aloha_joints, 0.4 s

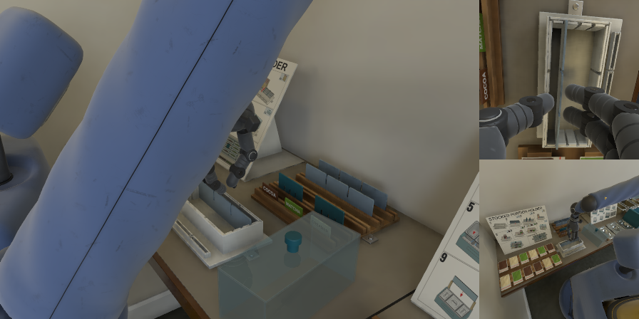R joints 148 6 -101 120 -49 51 17, 405 175 88, -7 -1 -100, -94 -32 7, 11, tips 0 -18 177, 15 16 178, -15 16 178. Torso joints 279. Base. Camera 234 -607 518, 23 87 -44, 97 -25 -1
[2.589, 0.112, -1.771, 2.089, -0.850, 0.884, 0.302, 0.07, 0.000, -0.018, 0.177, 0.015, 0.016, 0.178, -0.015, 0.016, 0.178, 0.279, 0.000, 0.000, 0.000]

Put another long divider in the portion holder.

[2.582, 0.088, -1.902, 1.962, -0.882, 0.886, 0.115, 0.07, 0.000, -0.018, 0.177, 0.015, 0.016, 0.178, -0.015, 0.016, 0.178, 0.278, 0.000, 0.000, 0.000]
